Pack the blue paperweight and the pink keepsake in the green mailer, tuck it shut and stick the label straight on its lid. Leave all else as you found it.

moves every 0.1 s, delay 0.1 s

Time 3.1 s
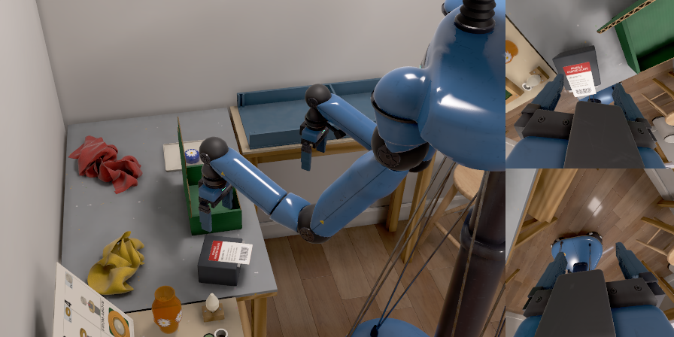C540 R546829647500600500551500586094e612794609 L474823577500600500551500586094e537785532

hold
B501498503
B502492509
B505483518
B508474527
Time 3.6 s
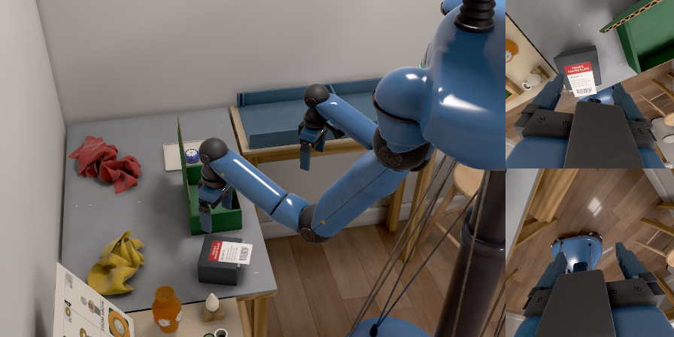C540 R545829647500600500549500587094e612794610 L474823576500600500549500587094e537785533

B511467535
B513460543
B515453551
B517448557
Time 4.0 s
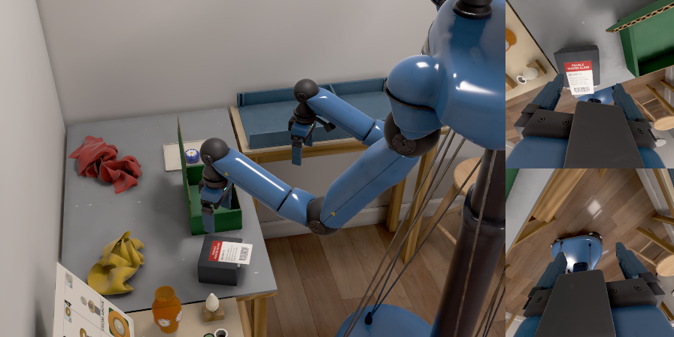C540 R537829655500600500539500592094e608794624 L475823576500600500539500592094e542785539

B519444562
B521440566
B522438569
B523436571
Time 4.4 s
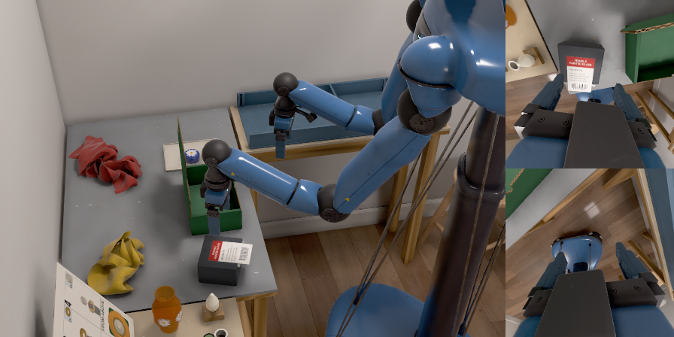C540 R521829663500600500520500598094e598794646 L476823574500600500520500598094e549785551

B523435572
B523435571
B522437569
B521440566
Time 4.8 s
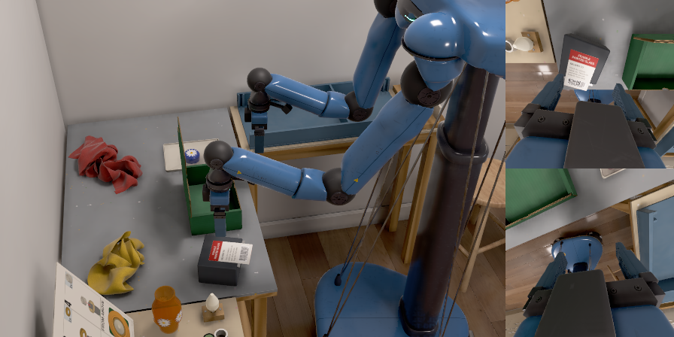C540 R502829670500600500498500600094e580794670 L477823573500600500498500600094e554785566

B519444563
B517448558
B515454551
B513460544
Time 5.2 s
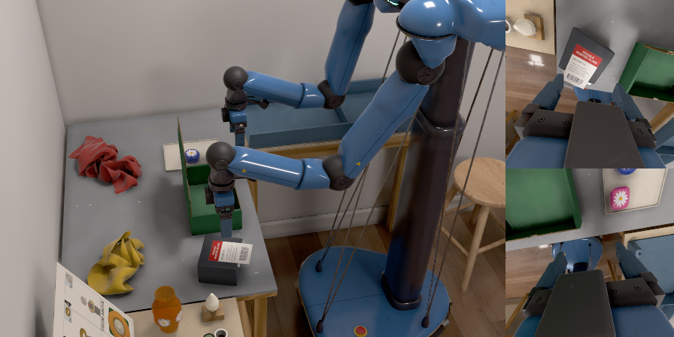C540 R485829672500600500480500598094e561794687 L479823572500600500480500598094e555785580

B511467536
B508474528
B505483519
B502491510
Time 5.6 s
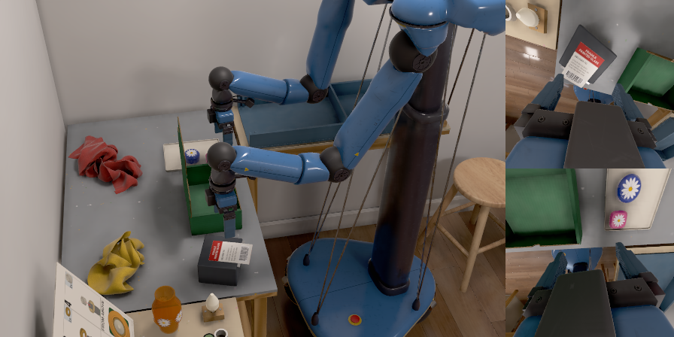C540 R475829672500600500470500595094e548794695 L479823571500600500470500595094e555785588

hold
hold
hold
hold
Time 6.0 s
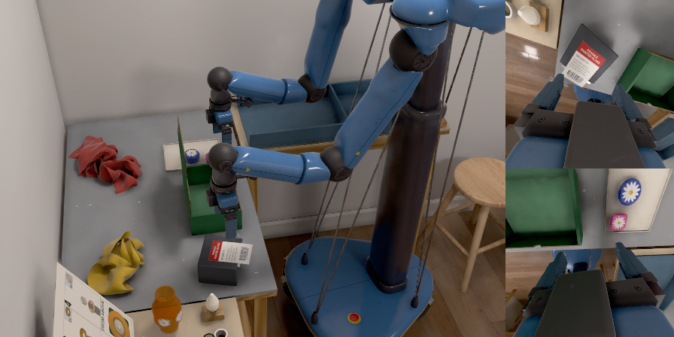C540 R475829671500600500469500595094e546794696 L480823571500600500469500595094e555785589

hold
R496507508499502502472
R494514516499503504500
R491520523499504506500
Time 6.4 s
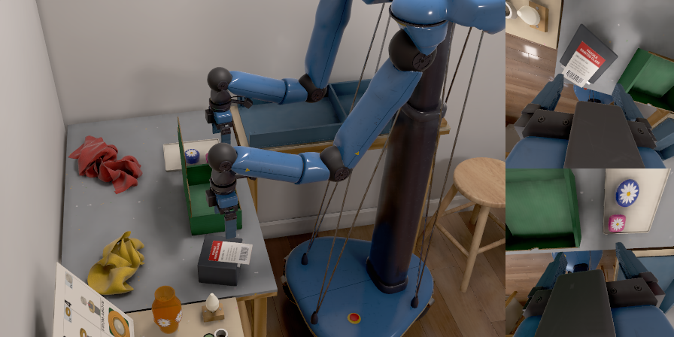C540 R473831673498600499471500596094e547795697 L479823571500600500469500595094e555785589

R489524527498506508500 L501499500
R488526529498506509500
R488526529498506509500
R490522525498505507500
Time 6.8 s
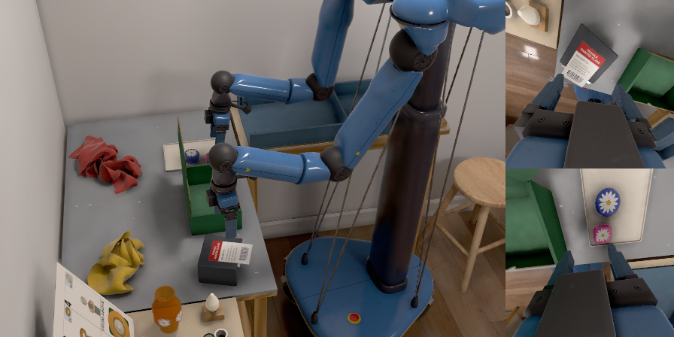C540 R468842685487599497478500598066e553796700 L480823571500600500469500595094e555785589

R492516519499504506500
R496509510
hold
hold
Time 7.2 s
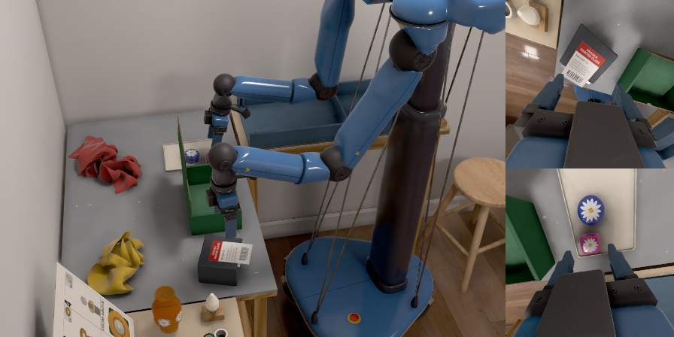C540 R466848692480598496483501599066e557796701 L480823571500600500469500595094e555785589

R500499500
hold
hold
R499513501500500500492
R499526502500499500500
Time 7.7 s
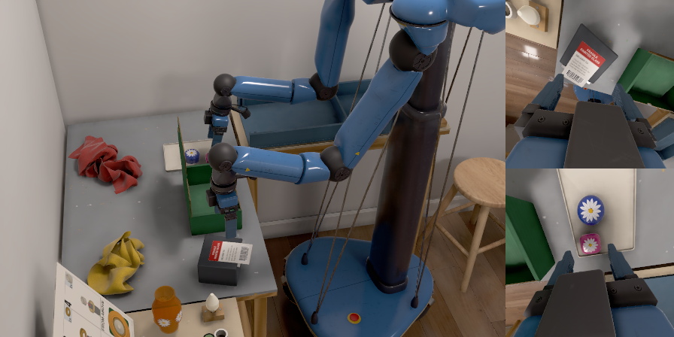C540 R466848692480598496483500599066e557796701 L480823571500600500469500595094e555785589

R499529503
R499526502500499501500
R499520501
R500513501500500500460
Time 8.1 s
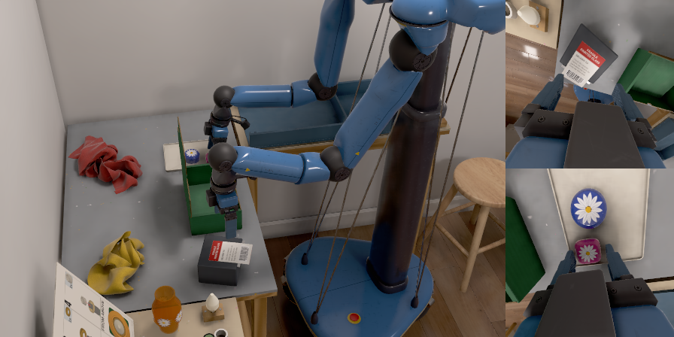C540 R465861693480598496481500598058e556796701 L480823571500600500469500595094e555785589

R500506500500500500460
R501503500500500500490
R501503500500500500490
R501503500500500499490
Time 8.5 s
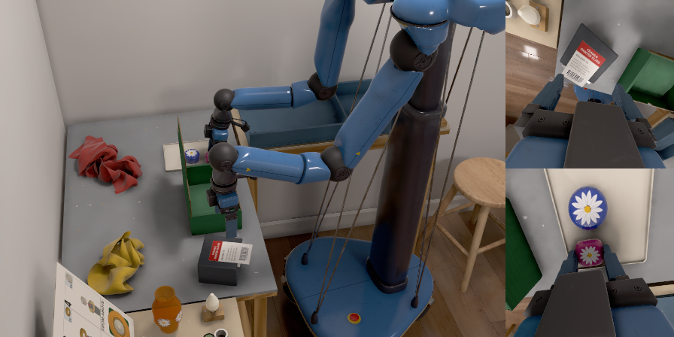C540 R465862693479598496482500598049e556796701 L480823571500600500469500595094e555785589

hold
hold
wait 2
R501490500 L498495502502506504460
R501476500 L496491504503512509460
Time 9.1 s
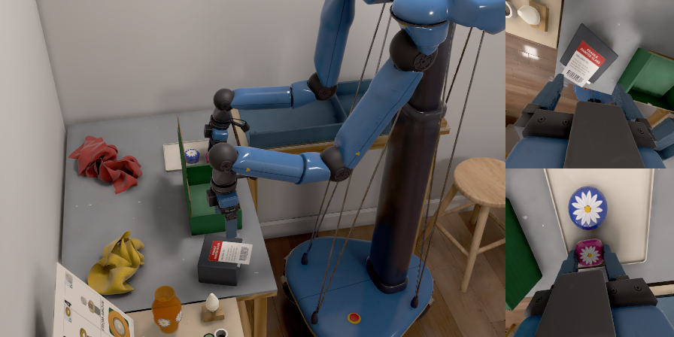C540 R465862693480598496482500598049e556796701 L480823571499600500470499595094e555785589

R500462500 L497489505504513511460
R501455498 L498488506504513510500
R501457491 L498488506504514510500
R501466483 L497489505504514511462
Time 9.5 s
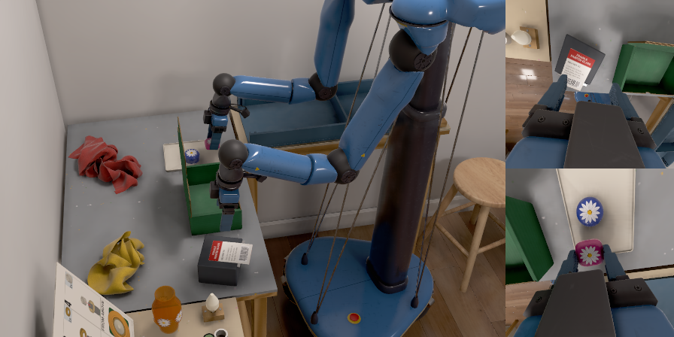C540 R465846692480598496482500598049e556796701 L478818573485598508491491599075e559788589

R502479469 L496490505505514511500
R503490456 L495491505505513510500
R503496449 L494492505504513510500
R503498447 L494493505504514510500
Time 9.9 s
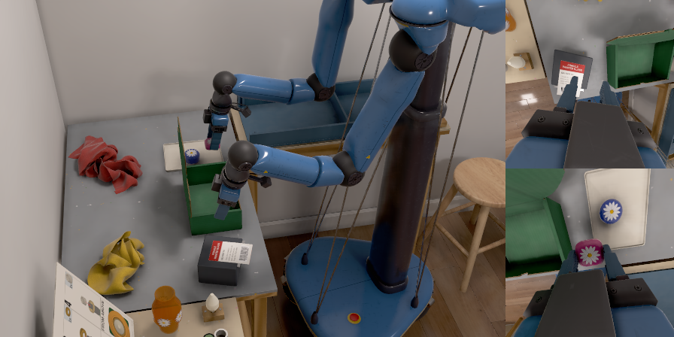C540 R466838677480598497482500598049e554796700 L476814576472594519514484598044e563789588

R504499446 L494494505504514510500
R504500446 L493495505504513510500
R504500447 L492496505505513511500
R504499446 L491497504505513511500
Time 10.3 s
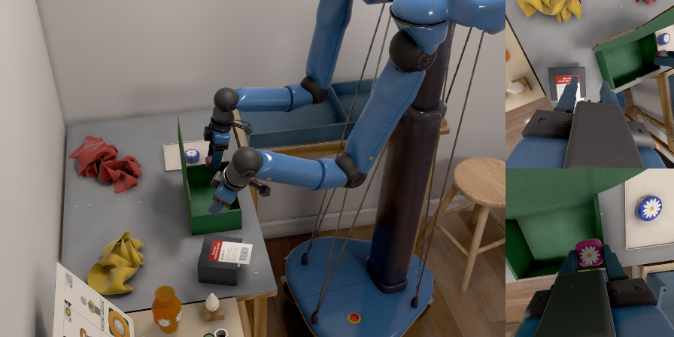C540 R468838653480598497482499598049e549795695 L473811578463587532537483591044e564789587

R504500446 L491498504504513510500
R503502448 L491498503504514510500
R503508457 L490498503504514511500
R502517469499501500500 L489499504504513511500
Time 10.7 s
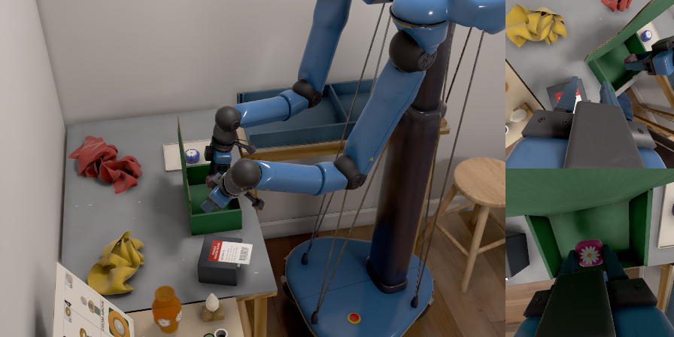C540 R470838630480598497482500598049e542792685 L469810579458578546558484580044e563789585

R501527482 L490500504504513510500
R500535492 L490500504504514510500
R500539498 L490500504504514510500
R500539500 L490500504504513510500
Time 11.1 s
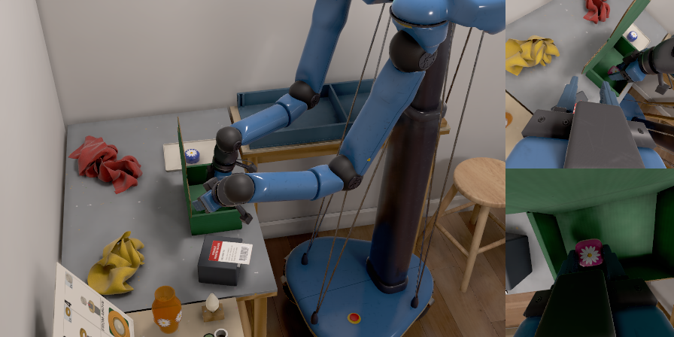C540 R470852623480598496483500598049e540791680 L464810581457568559575490565044e560787581

R500530501 L490500503504513511500
R500518501500499501516 L491500503504512510500
R500508501 L495499502503507506500
R501501501500500500500
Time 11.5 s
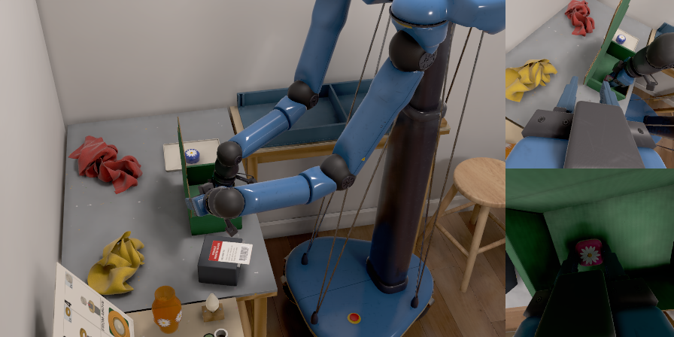C540 R470863623479598496482500598049e539790679 L460811583460558571587499550044e555783578

R501501501
hold
hold
L500500500
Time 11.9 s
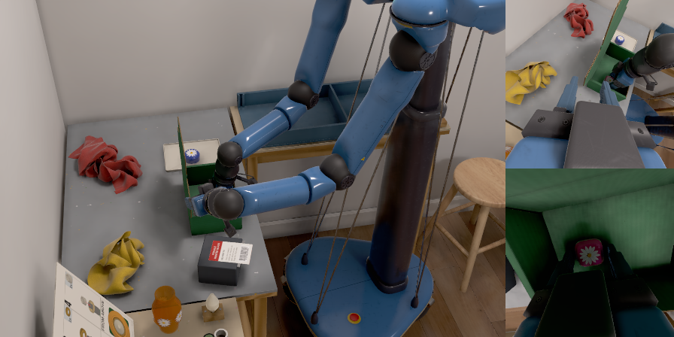C540 R470863623480598496482500598065e539790679 L460810583460557571587499549044e554783577

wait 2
R500487500
R500474500
R500464501
R499460504500500500511
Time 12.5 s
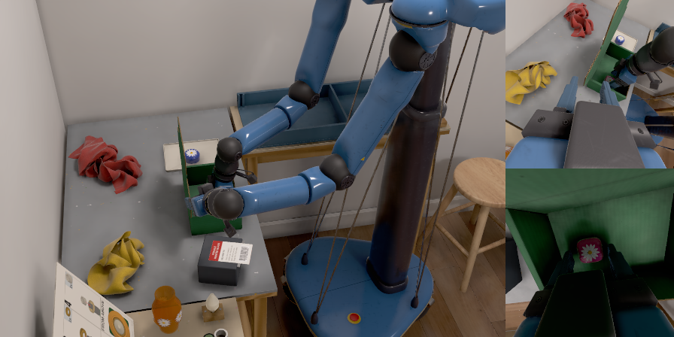C540 R470857623479598496482500598065e540790680 L460811583460557571587499549044e554783577

R498463511
R496471521
R492483534
R490493544
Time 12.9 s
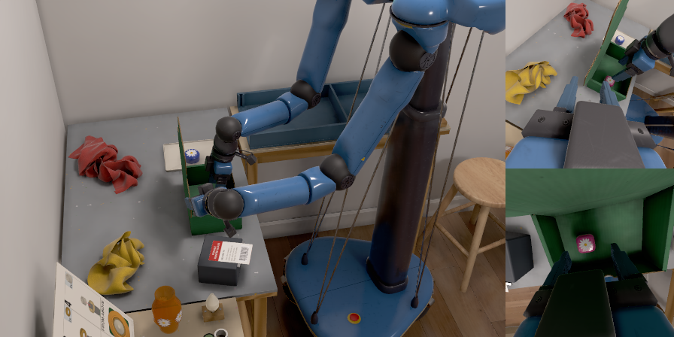C540 R469842628479598496482500598076e541792683 L460810583460557571587499549044e554783577

R489498548
R489500550
R489501551
R489500550
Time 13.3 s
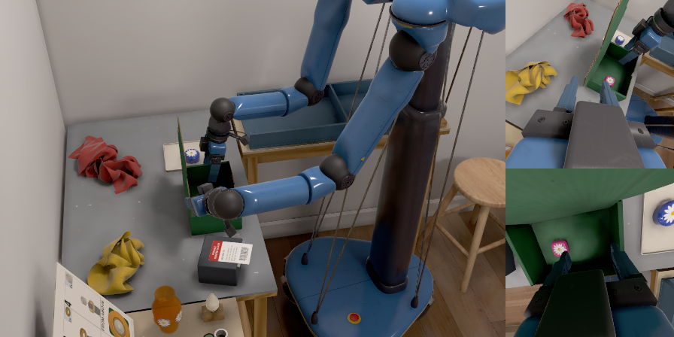C540 R464840649480598496482501598076e545794691 L460810583460557571587499549044e554783577

R489500550
R489500548
R490501544
R489502540
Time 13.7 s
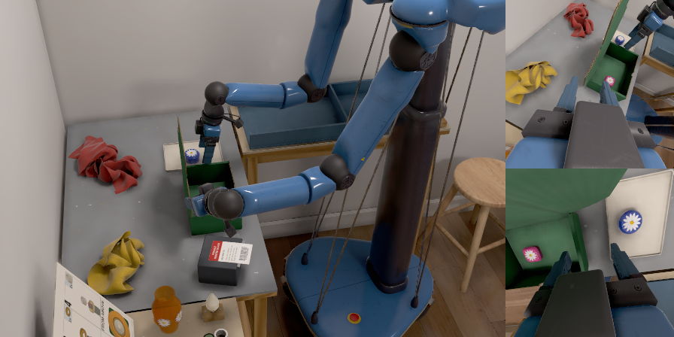C540 R459840670480598495482501598076e547795697 L460810583460557571587499549044e554783577

R484504542
R480507543
R477512530
R477515513
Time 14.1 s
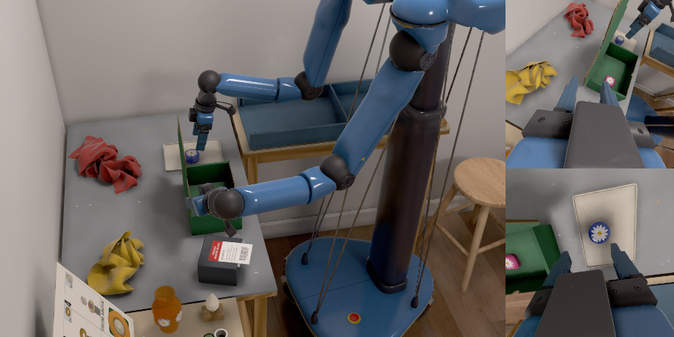C540 R453842689480598496482501598076e543794700 L460810583460557571587499549044e554783577

R486510503
R496503500
hold
hold
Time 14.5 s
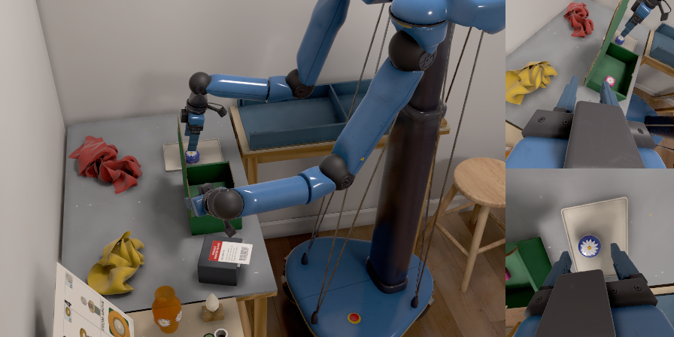C540 R446847693480598496482500598076e538793700 L460811583460557571587499549044e554783577

hold
hold
R500513500
R500525499
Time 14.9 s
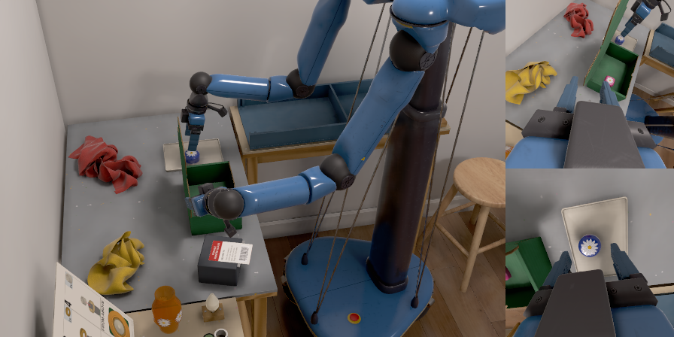C540 R446847693479598496482500598076e538793700 L460810583460557571587499549044e554783577

R500529499
R500526500500500500460
R501520500500500500460
R500512500500500500460
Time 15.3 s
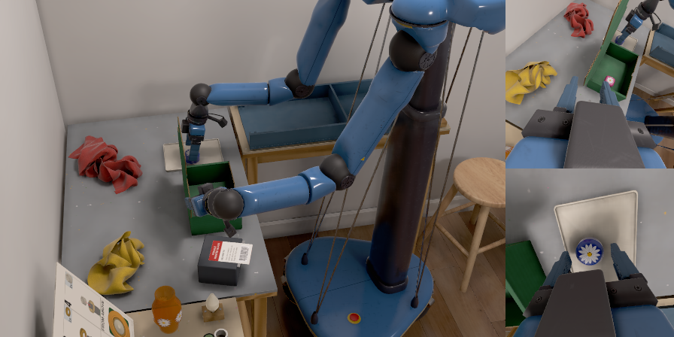C540 R446858692480598496482500598076e537793700 L460811583460557571587499549044e554783577

R500505500
R501501500500500500460
R501500500500500500460
R500500500500500500490
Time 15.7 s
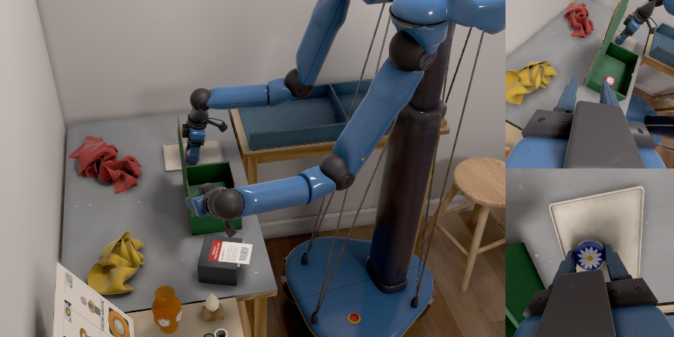C540 R446862692480598496482500598055e537792700 L460811583460557571587499549044e554783577

R500500500500500500490
R500500500500500500490
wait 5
R500488500
R500474500
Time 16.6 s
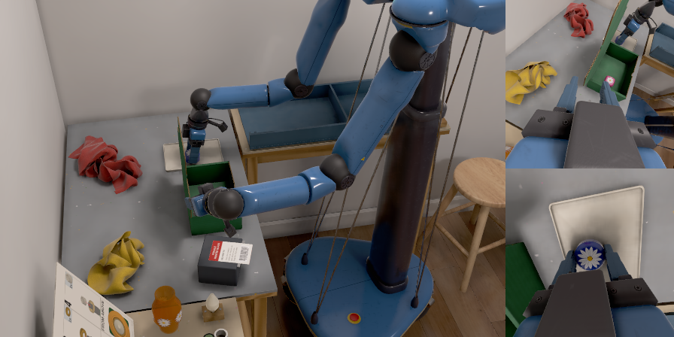C540 R447861692480598496482500598055e537792700 L460811583460557571587499549044e554783577

R500462500
R502456500
R507458500500499500500
R514466496500497500500
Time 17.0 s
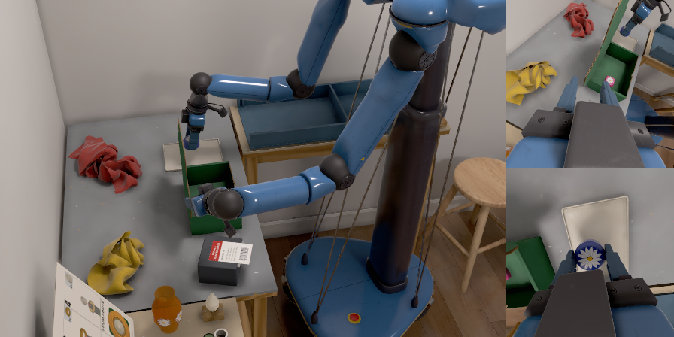C540 R447844692480598496482500598055e538793700 L460811583460557571587499549044e554783577

R521481480500493500500
R525493463500490500500
R522499458500488500500
R516499459500488500500
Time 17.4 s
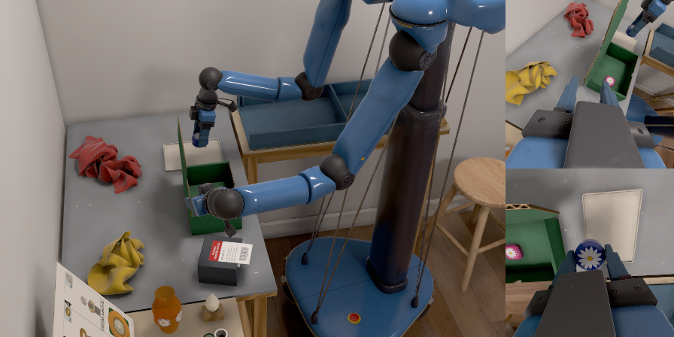C540 R456837681480598494470500596055e545794699 L460810583460557571587499549044e554783577

R512499456499489500500
R511499452499489500500
R511500450500488500500
R512502451500489500500
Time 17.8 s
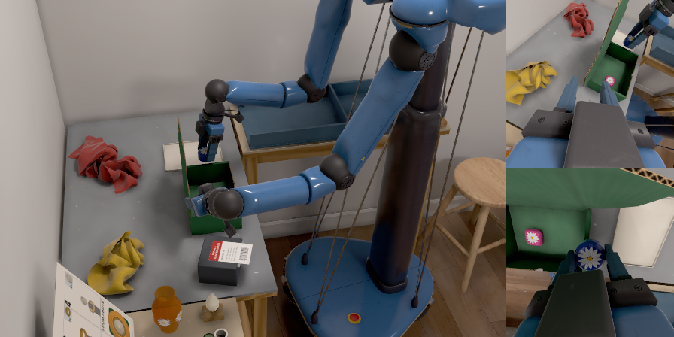C540 R462837661481598491454500589055e547794696 L460811583460557571587499549044e554783577

R510509460499491500500
R507516471499492500500
R504526483
R502533492
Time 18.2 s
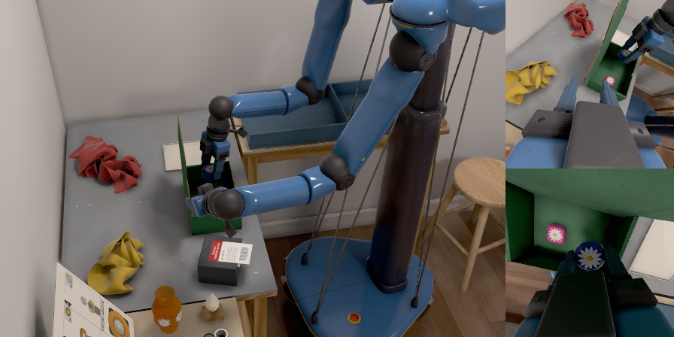C540 R466843645483598488443500582055e545794692 L460811582460557571587499549044e554783577

R501537498
R500537500
R500528501500500500500
R500516501500500500516
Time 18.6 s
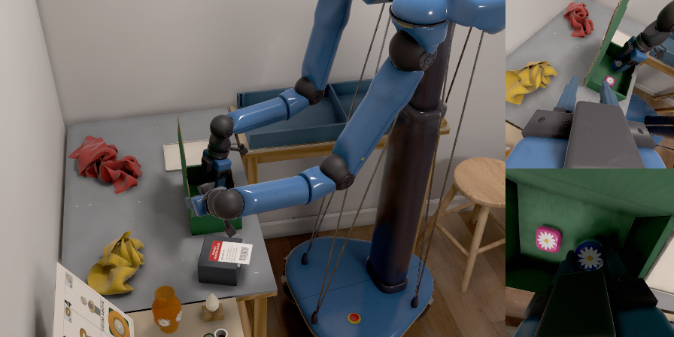C540 R466859644483598488443500582055e545794692 L460811583460557571587499549044e554783577

R501507501
hold
hold
hold
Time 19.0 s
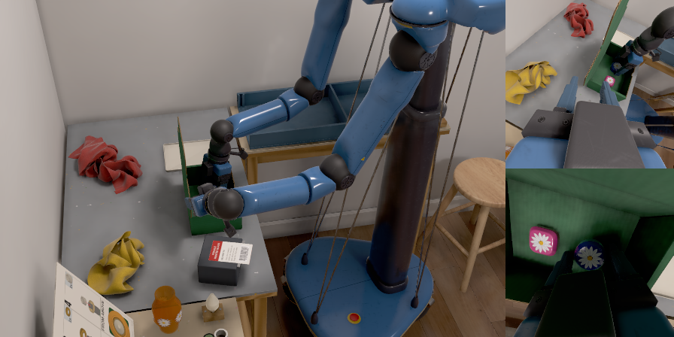C540 R466862644483598488443500582071e545794691 L460810583460557571587499549044e554783577

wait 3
R500488500
R500475500
R500464501
R500459503500500500473
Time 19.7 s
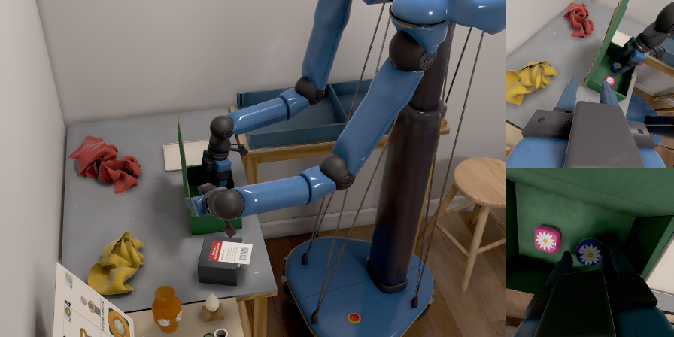C540 R466857644483598488443500582071e545794692 L460811583460557571587499549044e554783577

R498460508498498501500
R496464514496495502500
R494469520493491504500
R493474526491489506500
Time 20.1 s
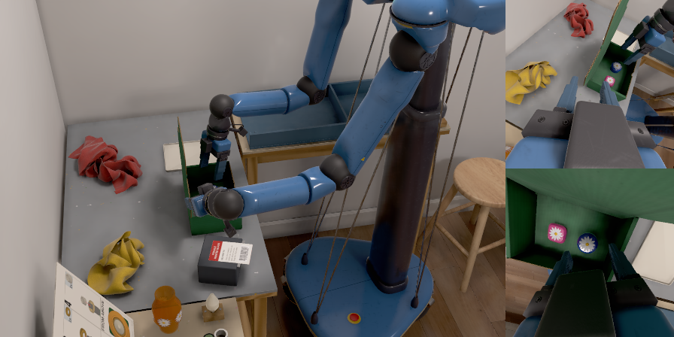C540 R465839648482597484440502580071e546794694 L460811583460557571587499549044e554783577

R493476529489488507500
R493477530489488507500
R492478531490488507500
R493478531490488506500
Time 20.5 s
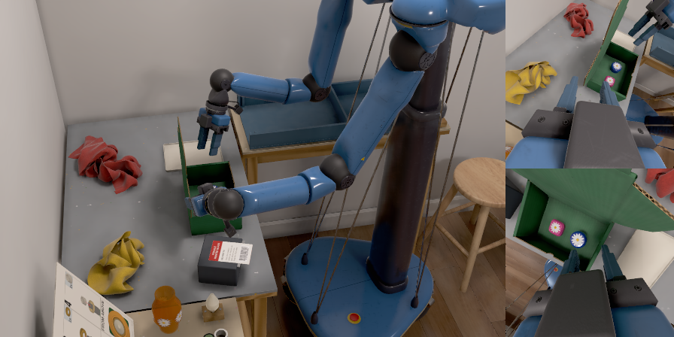C540 R462828660477591465426507567044e551795699 L460810583460557571587499549044e554783577

R493477531490488506500
R493477530490488507500
R493479528490488507500
R492481524490488506500
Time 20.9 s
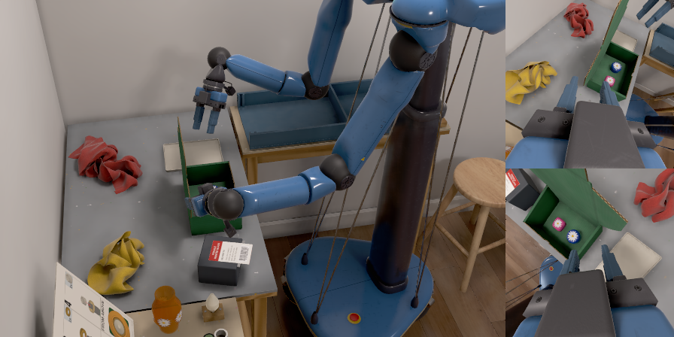C540 R459818674476582447414508551044e549795702 L460811583460557571587499549044e554783577

R489484520490487506500
R486486515489487506500
R479491505489488506500
R473496496490489506500
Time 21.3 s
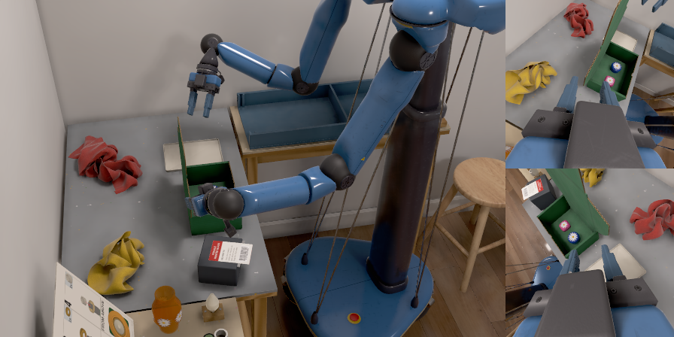C540 R454811683481569430405506532044e540793707 L460810583460557571587499549044e554783577

R473500491492491506500
R479502489494493504500
R489502493497496502500
R497500497499499501500
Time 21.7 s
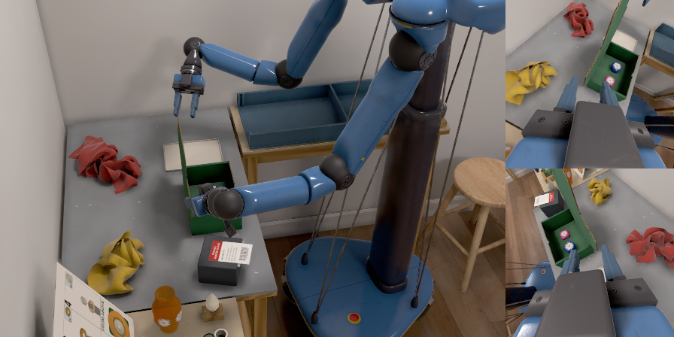C540 R443810680487558420401501517044e528789709 L460811583460557571587499549044e554783577

hold
hold
hold
hold
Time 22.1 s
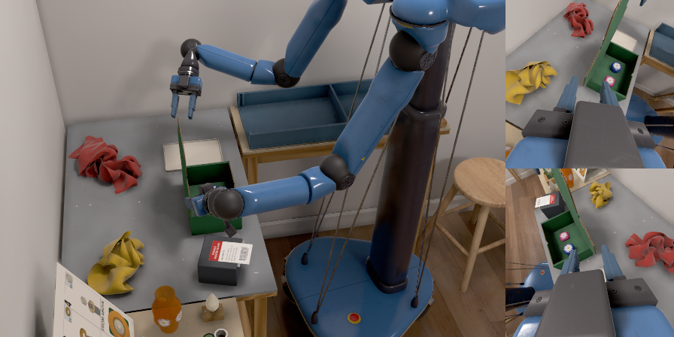C540 R443810679487557419401500516044e527789709 L460810583460557571587499549044e554783577

R500505494500494500500 L497504507500506500500
R500509488500489500500 L494509514500511500500
R499511485500490500500 L493511516500511500500
R499512484500492500500 L493512516500509500500
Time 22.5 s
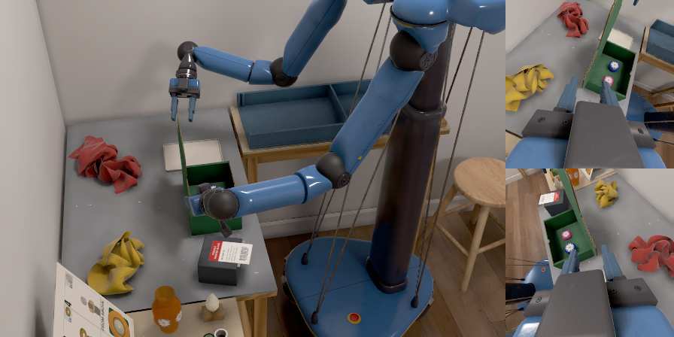C540 R443812676494557418400501507044e524787709 L459812586466557575591499542044e550780577

R500512482 L494512517
R501511481500499500460 L494512517499501500460
R502511483500500500460 L496511516499500500460
R501509487500500500460 L496508513500500501460
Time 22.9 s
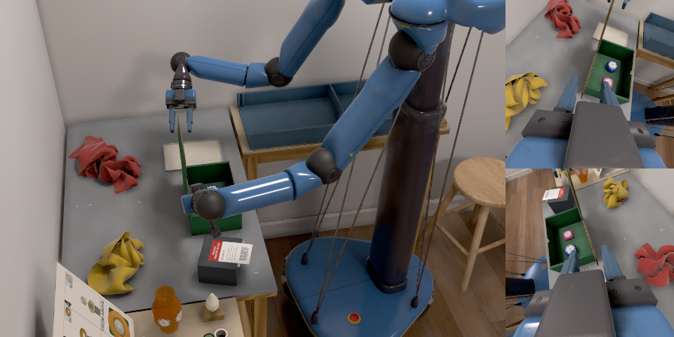C540 R442818668501557418400501500044e521786707 L455818593473558577594499534044e545778578

R500505493500500500464 L498505507
L499502501500500500464
L500500500
hold
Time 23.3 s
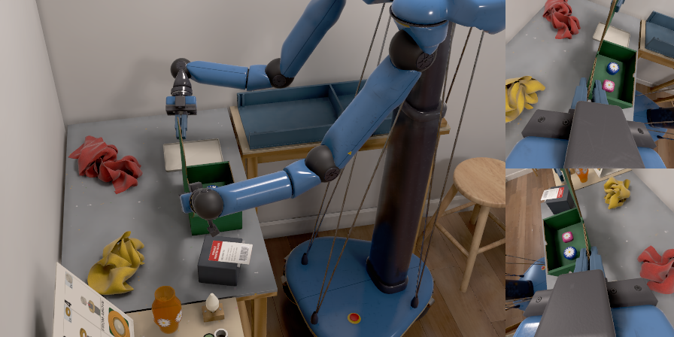C540 R442821665501557418400501500007e522786705 L454821597472557577594500534008e545778580

hold
hold
hold
R503500500500508500500 L502500501500492500500
R505500500501515500500 L504500502500484500500
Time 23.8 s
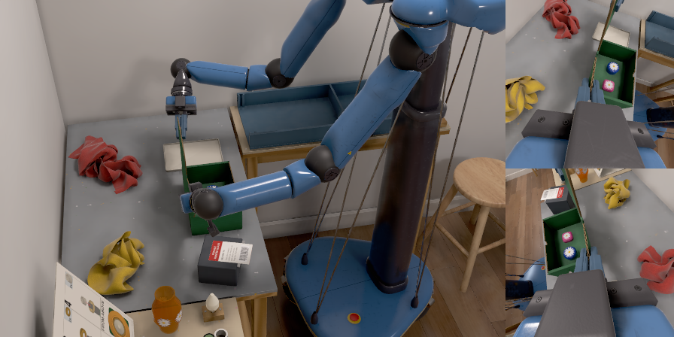C540 R442821665499557418400501501007e522786705 L454821597471557577594500535007e545778580

R506500499500518500500 L506500503500482500500
R506500499500519500500 L505500503500482500500
R505500498500519500500 L504500503500482499500
R504500498500518499500 L503500503500482500500
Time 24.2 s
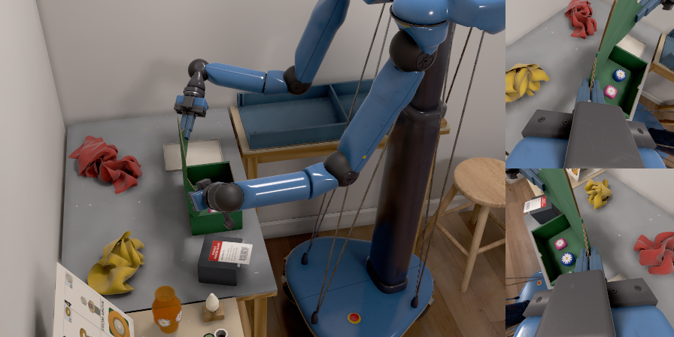C540 R445820665477557421404500528007e536792704 L456821598452558566581500559007e558787585

R504500498500517499500 L503500504500482500500
R504501497500518500500 L504500505500482500500
R504501497500518500500 L504500505500482500500
R504501497500518500500 L503501505500482500500
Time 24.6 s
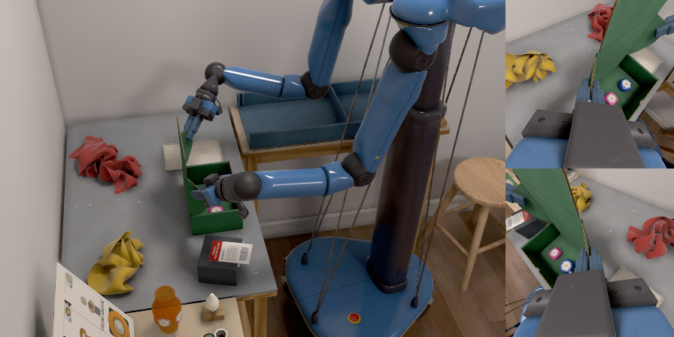C540 R447820664457558431415500553007e550795702 L458820599436558550561500579007e571792591

R504501496500518499500 L502501505500483500500
R503501496500518499500 L501501505500483500500
R503501496500518500500 L501501506500483500500
R503501496500518500500 L501501506500483500500
